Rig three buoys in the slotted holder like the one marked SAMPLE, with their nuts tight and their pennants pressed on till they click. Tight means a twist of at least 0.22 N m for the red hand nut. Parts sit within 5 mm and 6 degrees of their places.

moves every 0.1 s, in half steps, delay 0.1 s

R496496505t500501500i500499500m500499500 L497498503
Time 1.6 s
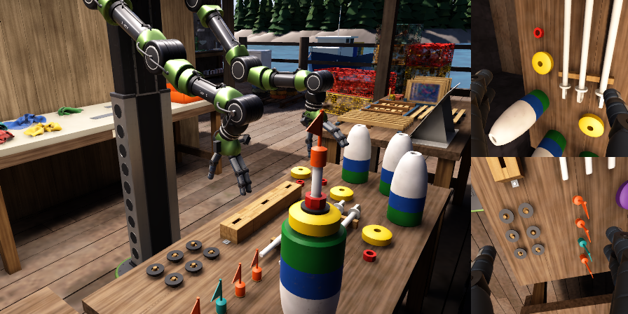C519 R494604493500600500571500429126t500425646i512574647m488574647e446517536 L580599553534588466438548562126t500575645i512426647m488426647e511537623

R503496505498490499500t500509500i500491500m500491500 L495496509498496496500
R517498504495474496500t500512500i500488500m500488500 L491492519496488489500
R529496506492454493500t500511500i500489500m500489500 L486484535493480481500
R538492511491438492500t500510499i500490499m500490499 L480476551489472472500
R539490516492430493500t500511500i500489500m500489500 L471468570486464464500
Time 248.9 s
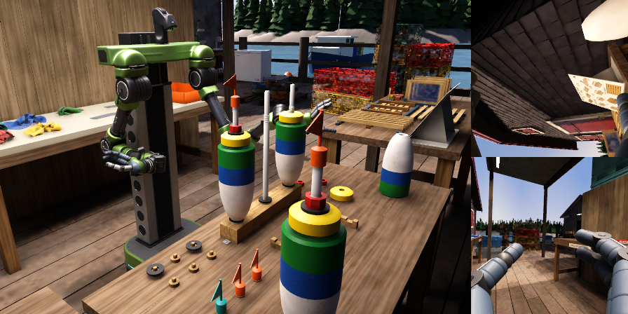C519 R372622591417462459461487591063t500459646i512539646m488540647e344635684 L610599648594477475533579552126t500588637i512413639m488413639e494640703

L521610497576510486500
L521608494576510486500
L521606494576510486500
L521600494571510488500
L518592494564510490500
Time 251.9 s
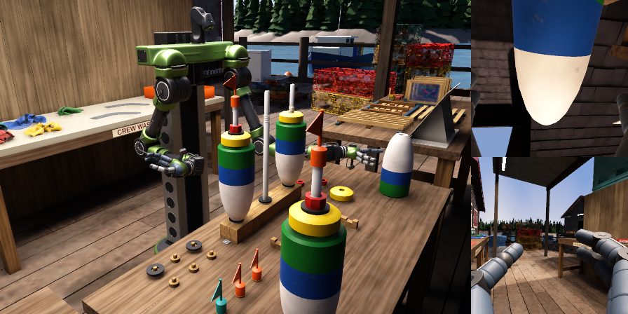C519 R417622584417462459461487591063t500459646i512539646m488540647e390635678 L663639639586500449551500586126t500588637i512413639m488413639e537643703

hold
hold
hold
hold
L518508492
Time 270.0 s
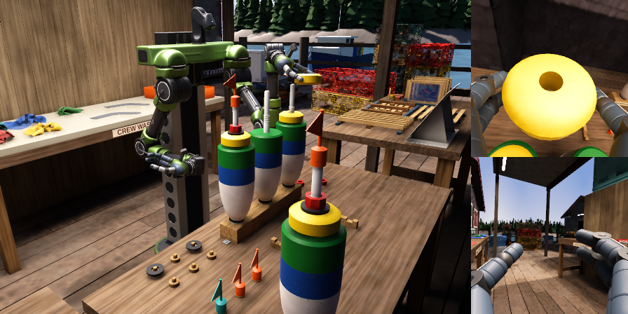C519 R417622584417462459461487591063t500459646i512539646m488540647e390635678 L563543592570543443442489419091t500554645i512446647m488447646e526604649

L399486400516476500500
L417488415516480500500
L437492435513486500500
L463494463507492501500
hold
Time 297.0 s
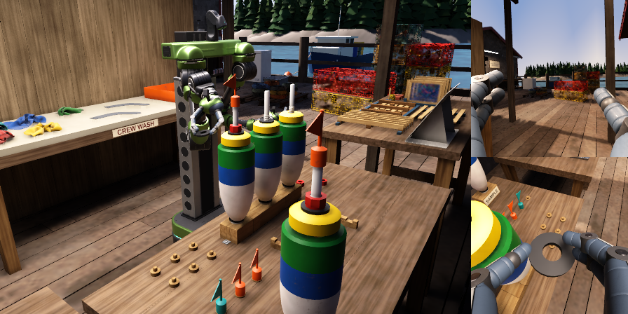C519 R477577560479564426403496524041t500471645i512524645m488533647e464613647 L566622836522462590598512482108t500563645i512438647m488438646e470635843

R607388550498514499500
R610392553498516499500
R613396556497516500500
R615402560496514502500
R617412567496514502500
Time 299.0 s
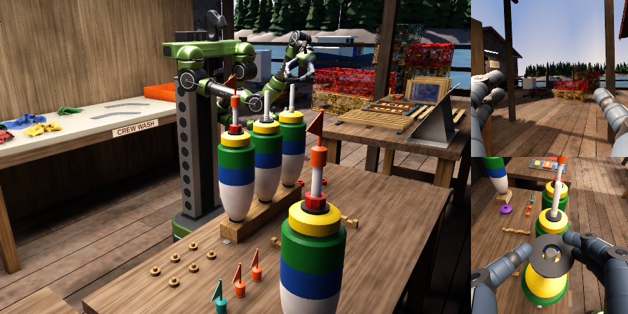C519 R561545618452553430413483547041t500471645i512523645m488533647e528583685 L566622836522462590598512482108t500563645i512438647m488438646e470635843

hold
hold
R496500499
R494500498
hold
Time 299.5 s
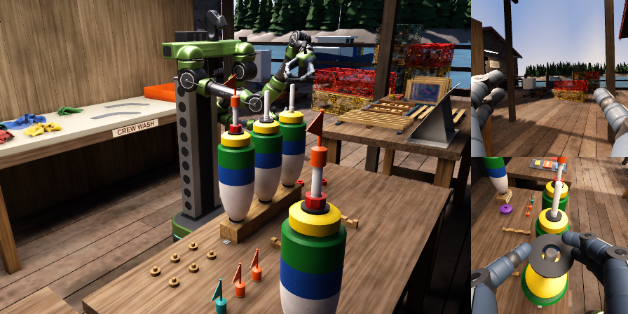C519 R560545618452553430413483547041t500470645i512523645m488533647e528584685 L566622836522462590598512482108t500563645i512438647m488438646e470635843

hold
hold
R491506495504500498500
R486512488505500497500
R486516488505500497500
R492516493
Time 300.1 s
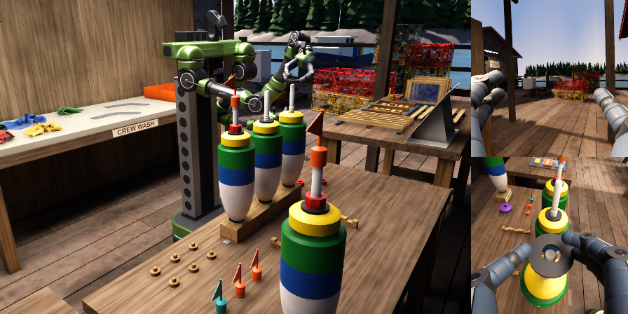C519 R559546617453555431413483546041t500470645i512523645m488533647e527585683 L566622836522462590598512482108t500563645i512438647m488438646e470635843

R496516499
R496518502
R496524502
R497534500
R497556500
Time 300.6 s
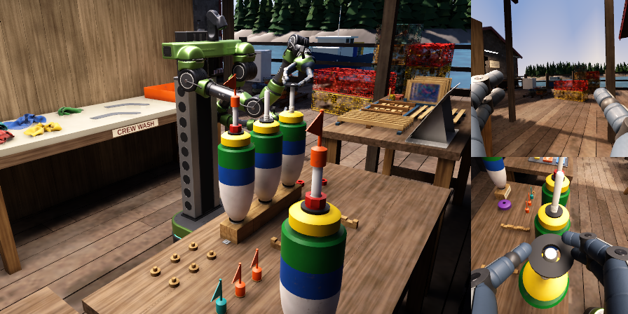C519 R559551616453556432413483546041t500470645i512523645m488533647e525589683 L566622836522462590598512482108t500563645i512438647m488438646e470635843

R497574500
R497588500
R497592500
R497580500
R499560502t500506499m500490498
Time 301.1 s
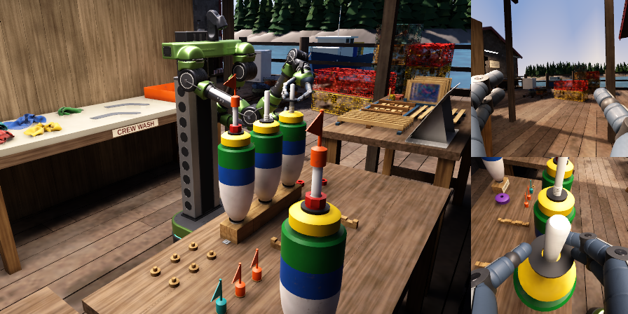C519 R558569616453556432413483546041t500470645i512523645m488533647e520603686 L566622836522462590598512482108t500563645i512438647m488438646e470635843

R499532502t500502500m500497500
R499510502500498500500t500499500i500501500m500501500
R497496500t500498500i500502500m500502500
R497494500t500497500i500504500m500503500
R497494500t500496500i500505500m500504500
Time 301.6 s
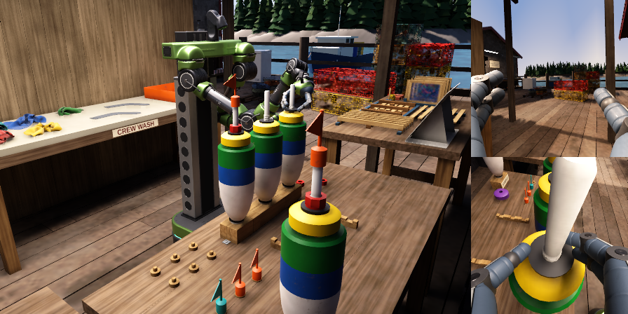C519 R559575616454556431412483545044t500468645i512524645m488535647e519606687 L566622836522462590598512482108t500563645i512438647m488438646e470635843

Rt500492500i500513501m500507500
Ri500513501m500504500
Rm500501500
hold
R499496504
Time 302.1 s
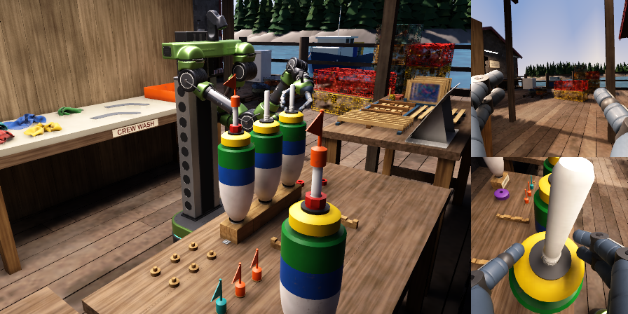C519 R559574616454556431412483545061t500460645i512537646m488540647e519606687 L566622836522462590598512482108t500563645i512438647m488438646e470635843

R512480523i500501501
R527466545
R543470564507498498500
R552492571515496495500
R562532572528492489500t500504500i500497500m500497500
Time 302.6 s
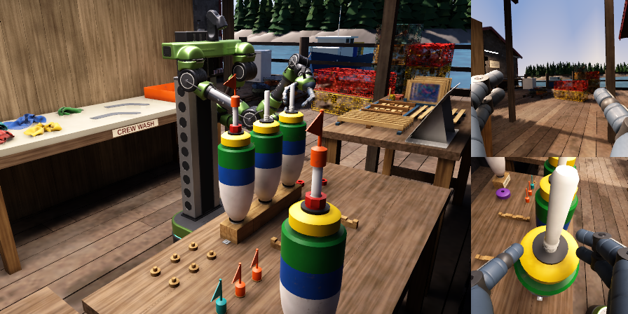C519 R564570624454558432412483544062t500460645i512539647m488539647e524600691 L566622836522462590598512482108t500563645i512438647m488438646e470635843

R569568570536490486500t500502500i500498500m500498500
R568600559543486484500t500504500i500497500m500497500
R563618546543486484500t500499500i500499500m500499500
R558630534540486484500t500499500i500500499
R555634529537486485500i500501500
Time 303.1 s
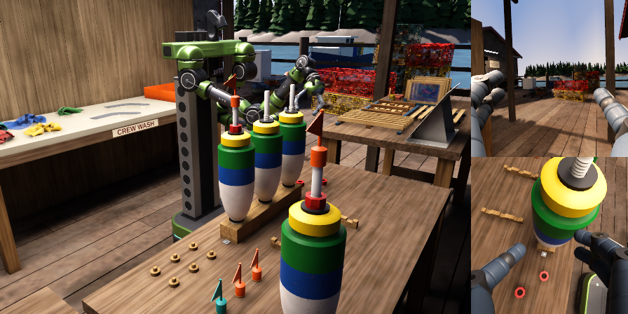C519 R580589638467579448407481531057t500462645i512537647m488537647e523603693 L567622836522462590598512482108t500563645i512438647m488438646e470635843

R552636526536484483500
R552638526536484483500
R550638528536486483500
R547638528536486483500
R547638528534486482500
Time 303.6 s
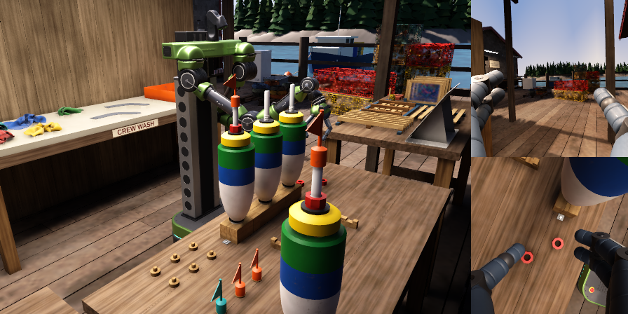C519 R593621645481593470402486516059t500462645i512538647m488537647e517612692 L566622836522462590598512482108t500563645i512438647m488438646e470635843

R546636529534486482500
R543630529531488482500
R537620527530490484500
R530600521524492484500
R522578517520494486500
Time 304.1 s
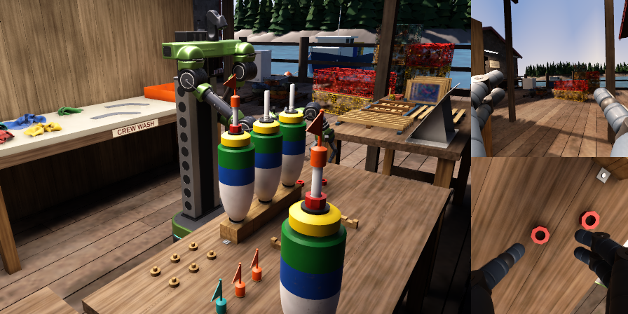C519 R603651652495600493400495504059t500461645i512538647m488537647e512617691 L566622836522462590598512482108t500563645i512438647m488438646e470635843

R512546510
hold
R500502500
hold
hold
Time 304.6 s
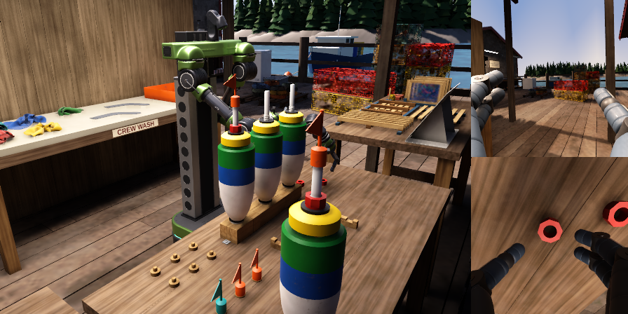C519 R606659654500600500400500502059t500461645i512538647m488537647e511618691 L566622836522462590598512482108t500563645i512438647m488438646e470635843

hold
R499522502
R497544503t500504500i500496500m500496500
R497562503t500505500i500495500m500495500
R496564502t500505500i500495500m500495500
R497558500t500505500i500495500m500495500
R497544500t500505500i500495500m500495500
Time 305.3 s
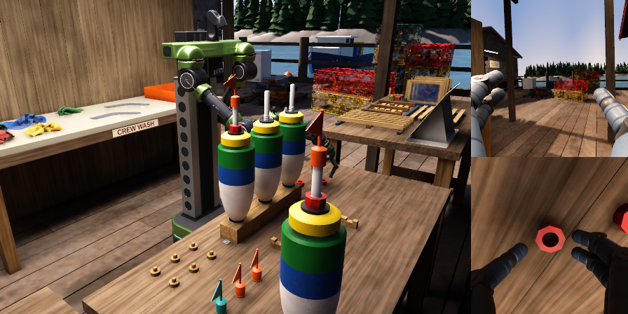C519 R606670654500600500400500502050t500466645i512533647m488533647e510620691 L566622836522462590598512482108t500563645i512438647m488438646e470635843

R500524500t500505500i500495500m500494500
Rt500505500i500494500m500494500
Rt500505500i500494500m500494500
R497498500t500505500i500494500m500494500
Rt500502500i500494500m500498500
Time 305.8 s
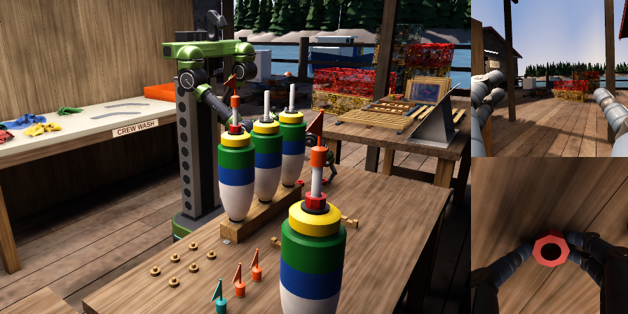C519 R606675654500600500400500502036t500473645i512526647m488525647e510620691 L566622836522462590598512482108t500563645i512438647m488438646e470635843

Rt500502499i500498499m500498499
Rt500507498i500496498m500495498
R499498502500498500500t500511497i500493498m500492498
Rt500512497i500492498m500491498
R499494502500500500500
R497476500i500491498
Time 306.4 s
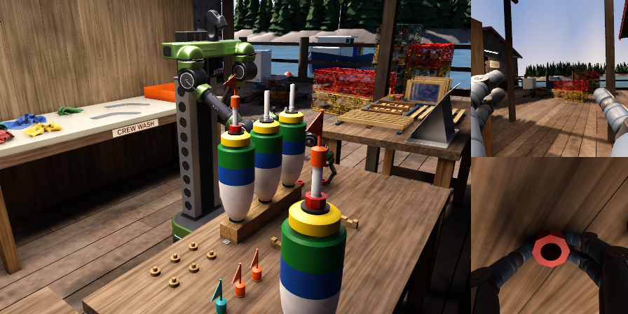C519 R606675654500600500400500501033t500474645i512525647m488524647e510620691 L566622836522462590598512482108t500563645i512438647m488438646e470635843

R498454499m500491497
R498442499
R498446499
R499464502
hold
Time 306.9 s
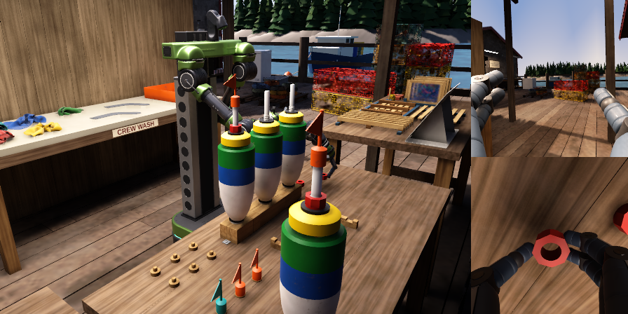C519 R606665654500600500400500502033t500474645i512525647m488524646e511619691 L566622836522462590598512482108t500563645i512438647m488438646e470635843

hold
hold
R497498500
R497494500 L497494500
R497484500e500486500 L497486500e501488498
R497474500e500474500 L497474500e501474498
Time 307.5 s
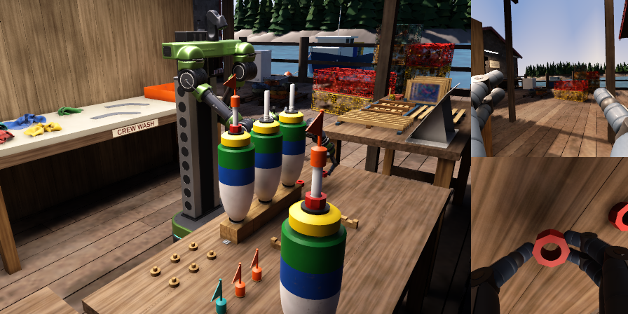C519 R606663654500600500400500502033t500474645i512525647m488524646e511619691 L566621836522462590598512482108t500563645i512438647m488438646e470635844

R497462500e500460500 L499462502e501460498
R497452500e500454500 L499452502e501454498
R499442502e501448498 L497442500e501452498
R499438502e503448500 L497440500e502452501
R499444502e501450498 L497444500e500452500
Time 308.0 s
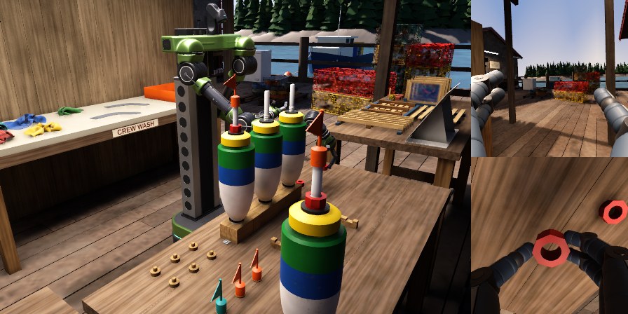C519 R606652654500600500400500502033t500474645i512525647m488524646e511609691 L566610836522462590598512482108t500563645i512438647m488438646e470625844

R497448500e501450498 L499450502e501452498
R498448499e501448498 L497448500e501452498
R498450499e501450498 L497450500e501452498
R497452500e500452500 L497452500e501454498
R497450500e500452500 L499452502e501454498
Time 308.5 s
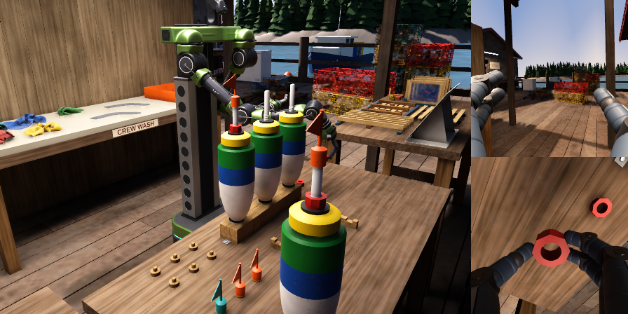C519 R606641654500600500400500502033t500474645i512525647m488524646e511598691 L566598836522462590598512482108t500563645i512438647m488438646e470614844

R499450502e500452500 L497452500e501454498
R499452502e500452500 L497452500e501454498
R499454502e500452500 L497454500e501454498
R497452500e500452500 L499452502e501454498
R497450500e500452500 L497452500e501454498
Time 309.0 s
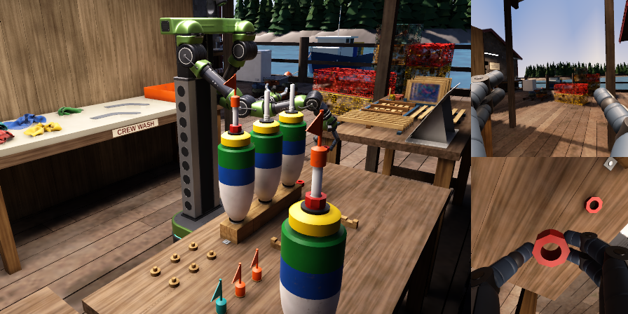C519 R606630654500600500400500502033t500474645i512525647m488524646e511587691 L566588836522462590598512482108t500563645i512438647m488438646e470603844

R497452500e500452500 L497454500e501454498
R497452500e500450500 L497454500e503454500
R497452500e500450500 L497452500e501452498
R497448500e501448498 L497448500e501452498
R499450502e500450500 L497450500e501452498
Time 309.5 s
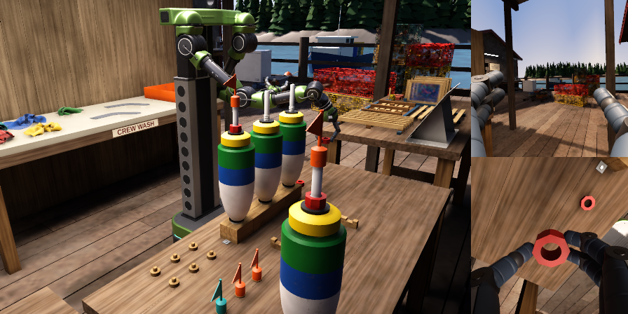C519 R606619654500600500400500502033t500474645i512525647m488524646e511576691 L566577836522462590598512482108t500563645i512438647m488438646e470592844

R499450502e501450498 L499452502e501454498
R499450502e501450498 L499452502e501454498
R497450500e501450498 L497450500e501454498
R497452500e500450500 L497452500e503452500
R497458500e500450500 L497458500e503452500
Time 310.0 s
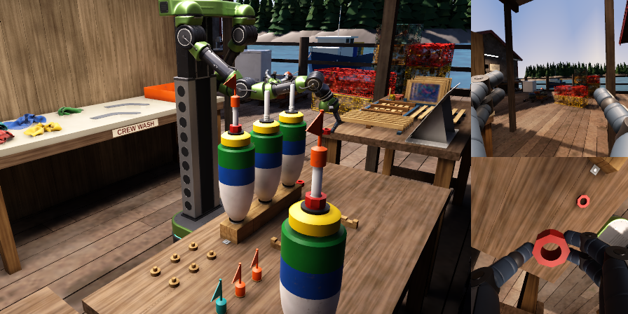C519 R606608654500600500400500502033t500474645i512525647m488524646e511565691 L566566836522462590598512482108t500563645i512438647m488438646e470581844

R497468500e500456500 L497468500e501458498
R497478500e500472500 L497480500e501474498
hold
hold
hold
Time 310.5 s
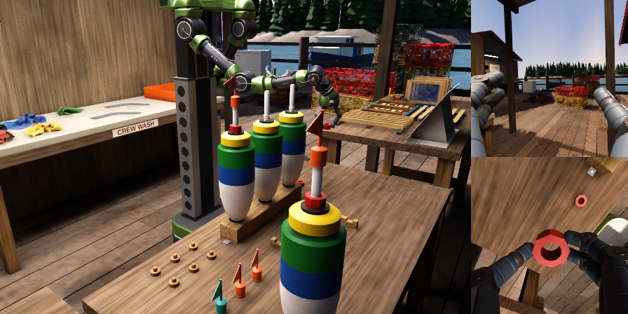C519 R606604654500600500400500502033t500474645i512525647m488524646e511559691 L566562836522462590598512482108t500563645i512438647m488438646e470575844

R487478473500504500500
R473458442502508501500
R461436411502512501500
R454424394503514503500
R449414382502514501500
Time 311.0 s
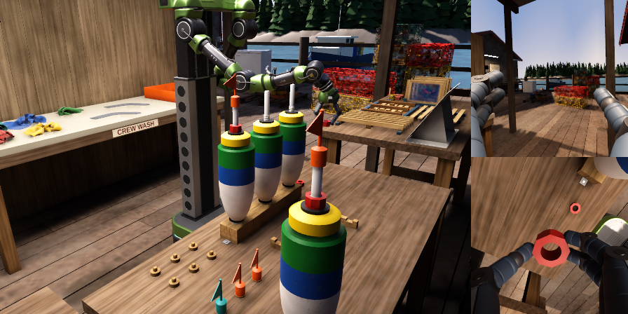C519 R600595641499600501400499508033t500474645i512525647m488524646e510556684 L566562836522462590598512482108t500563645i512438647m488438646e470575844

R445412381502516501500
R442410381502516501500
R438410383502516501500
R432410386500516500500
R427412389500516500500
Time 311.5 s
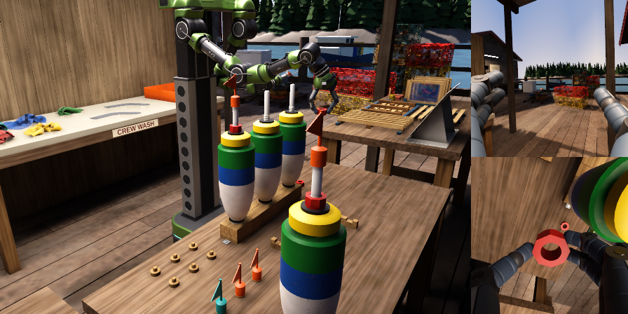C519 R587575614498600502402498520033t500474645i512525647m488524646e508545669 L566562836522462590598512482108t500563645i512438647m488438646e470575844

R416412398498518499500
R404414409499518502500
R390414426499518502500
R378414439498520499500
R372418450498520499500
